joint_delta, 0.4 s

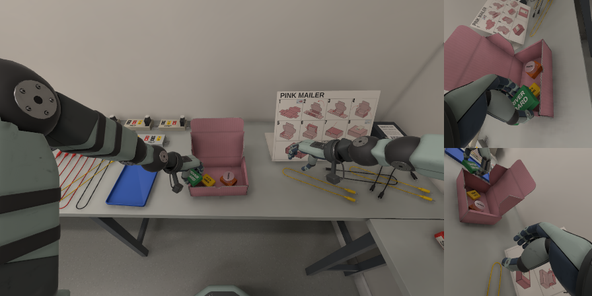R joints 152 46 4 116 -1 -7 -68, 506 -251 975, 14 10 -99, 78 61 17, 40, tips 13 13 105, 17 65 105, 3 66 105, -10 66 102. L joints 136 4 6 114 -18 5 -42, 493 98 908, 0 1 -100, -72 70 1, 39, tips 12 -13 104, 17 -65 105, 3 -65 105, -10 -65 102. Torso joints 714. Base. Head 0 47. Camera 134 -1 1446, 68 0 -73, 0 -100 0

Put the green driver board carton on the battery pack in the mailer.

R501500500501500501500501t500500500i500500500m500500500r499500500 L362440540355528515550485t500488498i500506499m499504500r499502500 B500500500
